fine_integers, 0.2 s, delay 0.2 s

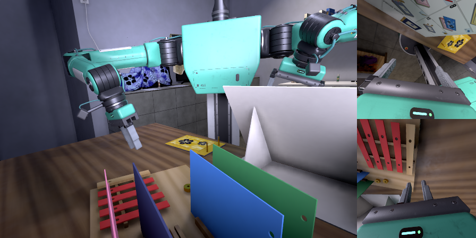R 525 -235 108, -10 29 -95, -57 -80 -18, 28. L 343 217 206, -40 -23 -89, -20 -93 33, 110. Base. Camera 1034 52 312, -94 -27 -23, -26 96 -7
52474,-23510,10822,-27522,8526,2588,2754,34311,21673,20562,27758,-3750,-5471,11000,0,0,0

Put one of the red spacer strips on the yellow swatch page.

61532,-20962,9754,-28164,12109,728,2754,34320,21704,20579,27746,-3751,-5469,11000,0,2,2
